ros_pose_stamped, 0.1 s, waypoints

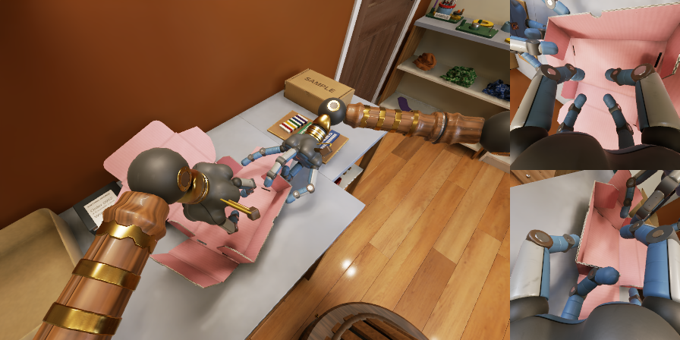R 607 -97 66, -1 89 -45, 100 1 0, 162, tips 0 -50 179, 72 0 179, 1 132 166, 26 0 113. L 650 43 120, 13 -47 -88, -85 41 -34, 59, tips 0 39 179, 39 0 179, 0 -39 179, -39 0 179. Base. Camera 379 229 623, 44 -46 -77, -73 -68 -1
right_pose: {position: {x: 0.6072, y: -0.0965, z: 0.0657}, orientation: {x: -0.599, y: -0.606, z: -0.368, w: 0.371}}
right_gripper: {position: 0.1619}
right_thumb: {thumb_x: 0.0000, thumb_y: -0.0499, thumb_z: 0.1788}
right_index: {index_x: 0.0720, index_y: 0.0002, index_z: 0.1789}
right_middle: {middle_x: 0.0006, middle_y: 0.1316, middle_z: 0.1659}
right_ring: {ring_x: 0.0257, ring_y: 0.0004, ring_z: 0.1133}
left_pose: {position: {x: 0.6497, y: 0.0426, z: 0.1198}, orientation: {x: 0.488, y: -0.837, z: 0.241, w: 0.065}}
left_gripper: {position: 0.0590}
left_thumb: {thumb_x: 0.0000, thumb_y: 0.0393, thumb_z: 0.1787}
left_index: {index_x: 0.0392, index_y: 0.0000, index_z: 0.1786}
left_middle: {middle_x: 0.0000, middle_y: -0.0393, middle_z: 0.1787}
left_ring: {ring_x: -0.0389, ring_y: -0.0004, ring_z: 0.1786}
base: {forward: 0.0000, left: 0.0000, turn_left: 0.000}

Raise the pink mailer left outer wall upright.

right_pose: {position: {x: 0.6074, y: -0.0965, z: 0.0657}, orientation: {x: -0.601, y: -0.607, z: -0.366, w: 0.370}}
right_gripper: {position: 0.1620}
right_thumb: {thumb_x: 0.0000, thumb_y: -0.0489, thumb_z: 0.1788}
right_index: {index_x: 0.0719, index_y: 0.0002, index_z: 0.1788}
right_middle: {middle_x: 0.0007, middle_y: 0.1317, middle_z: 0.1657}
right_ring: {ring_x: 0.0257, ring_y: 0.0000, ring_z: 0.1134}
left_pose: {position: {x: 0.6580, y: 0.0127, z: 0.0437}, orientation: {x: 0.486, y: -0.830, z: 0.264, w: 0.069}}
left_gripper: {position: 0.0587}
left_thumb: {thumb_x: 0.0000, thumb_y: 0.0395, thumb_z: 0.1787}
left_index: {index_x: 0.0396, index_y: 0.0000, index_z: 0.1787}
left_middle: {middle_x: 0.0000, middle_y: -0.0397, middle_z: 0.1789}
left_ring: {ring_x: -0.0393, ring_y: -0.0003, ring_z: 0.1787}
base: {forward: 0.0001, left: 0.0000, turn_left: -0.001}
